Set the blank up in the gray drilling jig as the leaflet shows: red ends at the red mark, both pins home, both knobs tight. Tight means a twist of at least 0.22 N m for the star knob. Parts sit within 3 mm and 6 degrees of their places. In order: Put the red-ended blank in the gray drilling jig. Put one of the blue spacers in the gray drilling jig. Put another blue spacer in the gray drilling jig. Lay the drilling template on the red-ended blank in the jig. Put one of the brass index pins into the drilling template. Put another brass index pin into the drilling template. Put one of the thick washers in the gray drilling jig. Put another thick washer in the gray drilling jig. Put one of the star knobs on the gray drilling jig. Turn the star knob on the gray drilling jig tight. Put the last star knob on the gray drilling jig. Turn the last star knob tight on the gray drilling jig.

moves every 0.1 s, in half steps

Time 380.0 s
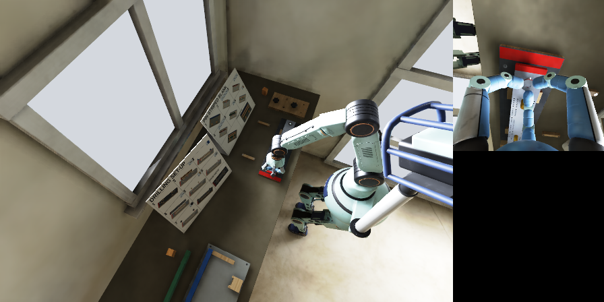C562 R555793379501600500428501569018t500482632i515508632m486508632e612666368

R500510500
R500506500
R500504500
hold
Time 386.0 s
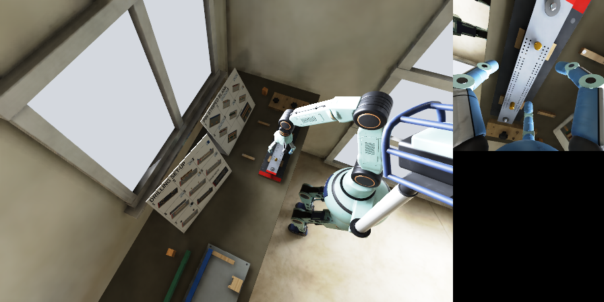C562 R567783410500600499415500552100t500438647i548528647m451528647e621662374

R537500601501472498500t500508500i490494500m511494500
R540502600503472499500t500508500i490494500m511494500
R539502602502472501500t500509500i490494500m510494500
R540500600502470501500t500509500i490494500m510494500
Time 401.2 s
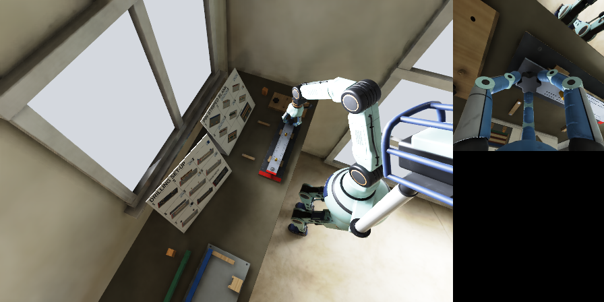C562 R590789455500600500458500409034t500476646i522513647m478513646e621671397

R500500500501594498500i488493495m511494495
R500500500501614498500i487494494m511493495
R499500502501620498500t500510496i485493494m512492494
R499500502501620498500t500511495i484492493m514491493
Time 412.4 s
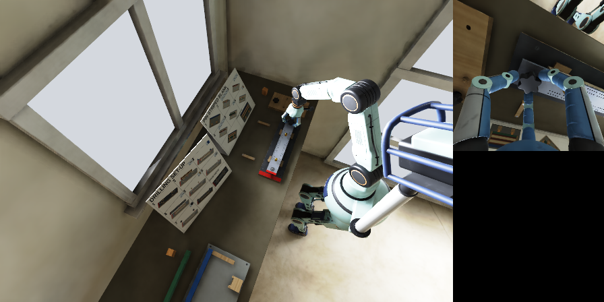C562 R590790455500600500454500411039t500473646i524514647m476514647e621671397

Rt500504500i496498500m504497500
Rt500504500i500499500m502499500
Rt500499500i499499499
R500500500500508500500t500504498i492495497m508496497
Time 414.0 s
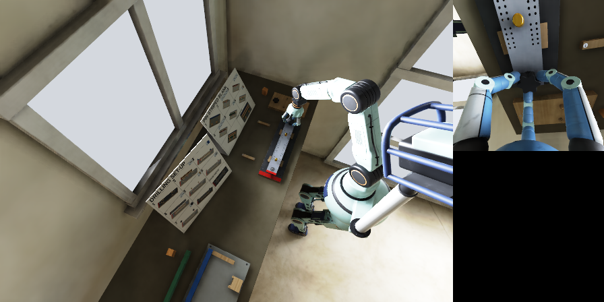C562 R590790455500600499465500594032t500476646i522511646m479511646e621671397

R498498504501620498500
R498500504503618499500
R499500502503618499500
R499498502501622498500
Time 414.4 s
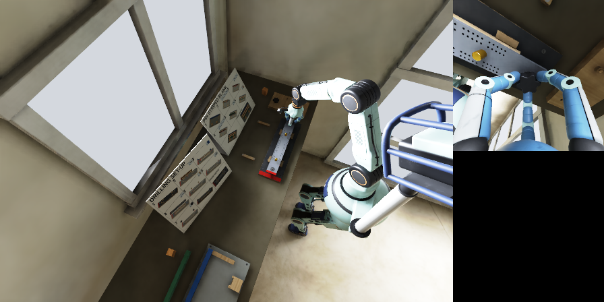C562 R590790455500600500552500585032t500476646i521512646m478511646e621671397

R498500504501620498500
R498500504501620498500
R499498502501620498500t500513494i485492493
R501500503501620498500
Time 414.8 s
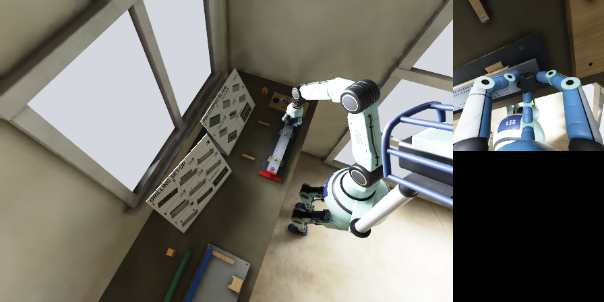C562 R589790455500600499599500513032t500476646i521512646m478511647e621671397

R501500503501620498500
R501498503501618498500t500509496i489493495m514494494
R501498503501600498500t500503499i496498498m505498498
R499500502501582498500t500499500i501500500m499500500
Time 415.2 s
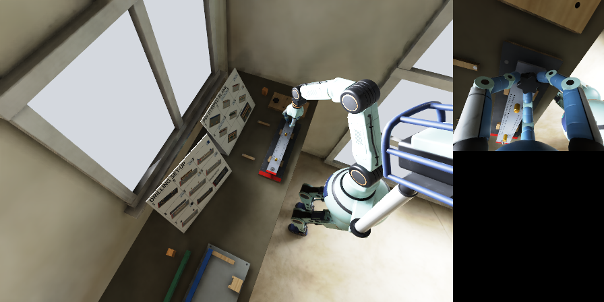C562 R589790455499600500576500435033t500476646i521513646m477512647e621671397

R500500500501548498500t500497500i503501500m498501500
R500500500500518500500t500495500i504502500m496502500
Rt500493501i505503500m496503500
Ri504502500
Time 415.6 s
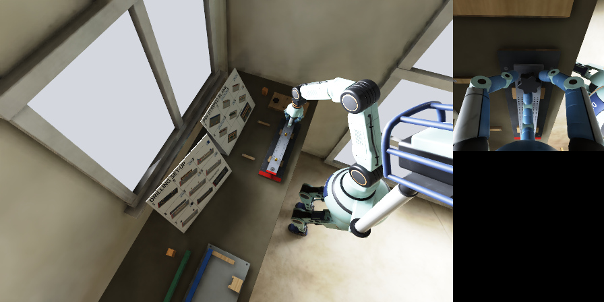C562 R589790455499600500559500419043t500471646i525515646m473514647e621671397

R500500500500490500500t500497500i502501500
R500500500500450500500m500501500
R500500500500406500500
R500500500499386502500
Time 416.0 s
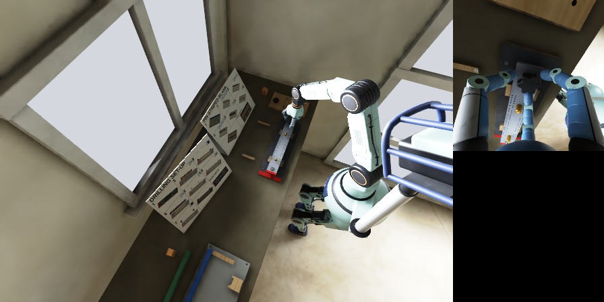C562 R589790455500600500584500446047t500468646i527516646m472516647e621671397

R500500500499380502500
R502500501499382502500
R500500500499380502500
R500500500499380502500
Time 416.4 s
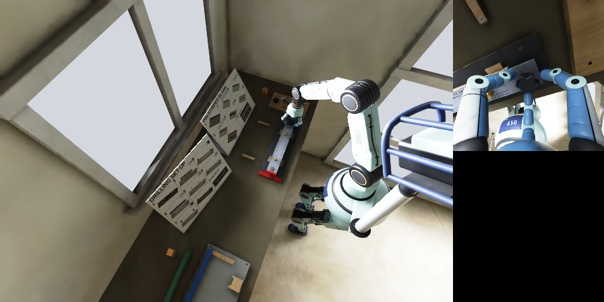C562 R590790455500600500595500532047t500468646i527516646m472516647e621671397

R500500500499382502500
R500500500499382502500
R500500500499380502500
R500500500499380502500
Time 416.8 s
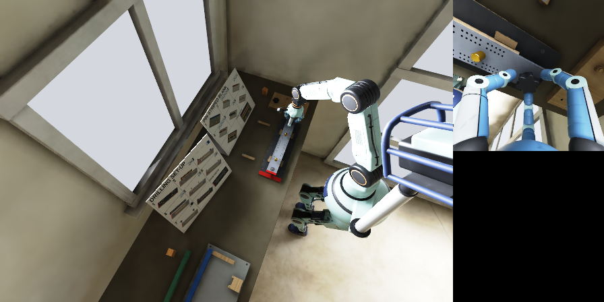C562 R590790455500600500533500594047t500468646i527516646m472516647e621671397

R500500500499382502500
R500500500499382502500
R500500500500380500500
R500500500500380500500
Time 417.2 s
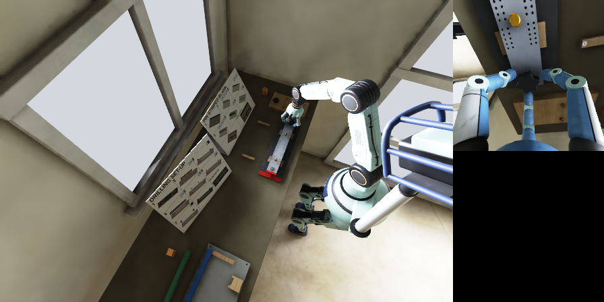C562 R590790455500600500447500585047t500468646i527516646m472516647e621671397

R500500500499382502500
R500500500499382502500
R500500500499378502500
R500500500499378502500
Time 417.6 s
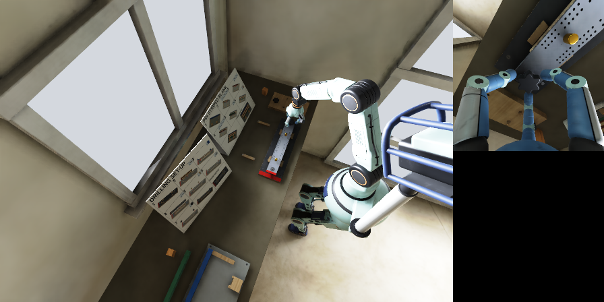C562 R590790455500600500401500511047t500468646i527516646m472516647e621671397

R500500500500382500500
R500500500500384500500
R500500500499382502500t500504500i496498500m505497499
R500500500499398502500
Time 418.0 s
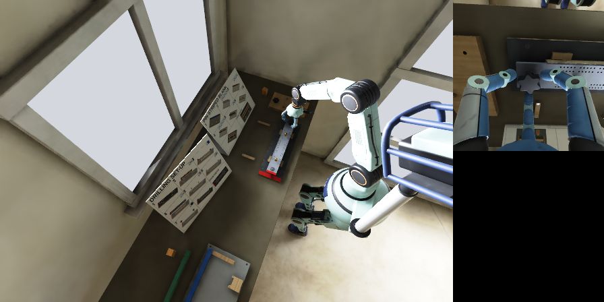C562 R590790455500600500428500431046t500469646i526516646m473515647e621671397

R500500500500418500500t500504501i496498501m505497500
R500500500500454500500t500504500i501500500m504498500
R500500500500482500500t500505500m504498500
Rt500505500m501500500
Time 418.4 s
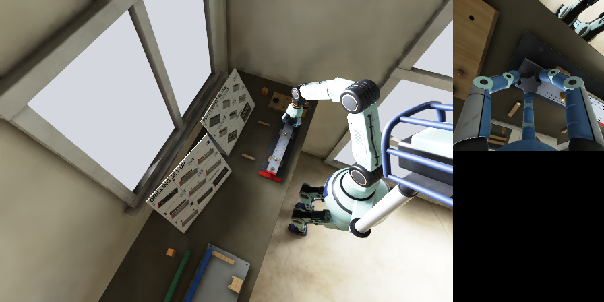C562 R589790455500600500461500408037t500475646i525515647m478513647e621671397

Rt500505500
R500500500500510500500t500505498i492495498m509495497
R500500500500552500500t500514493i480488491m521488489
R501500498500594500500t500519490i475485487m526484484
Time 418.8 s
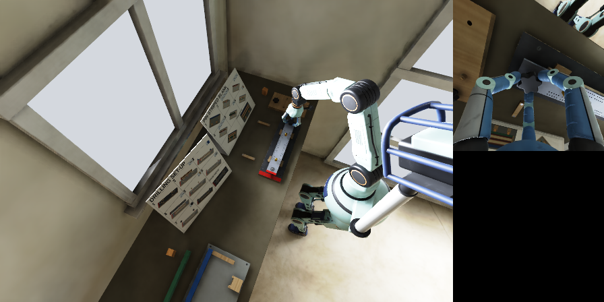C562 R589790455500600500446500416033t500477646i523513646m479513646e621671397

R501500498501614498500i476487487
R500498500501618498500t500521489i474487485m527484483
R500498500501620498500t500524488i471485483m529482481
R498498499501618498500t500525486i470484481m530481479
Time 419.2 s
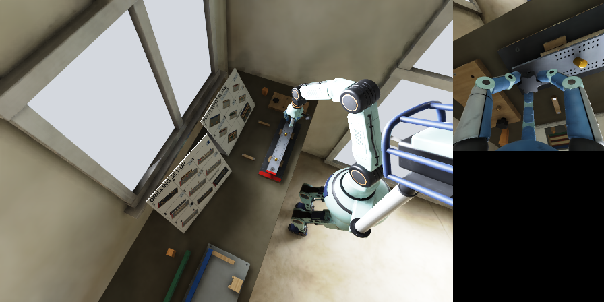C562 R590790455500600500401500487031t500478646i522512646m480512646e621671397

R498498499501622498500
R497498501500622500500i470485482
R497498501502620501500
R497498501503618499500
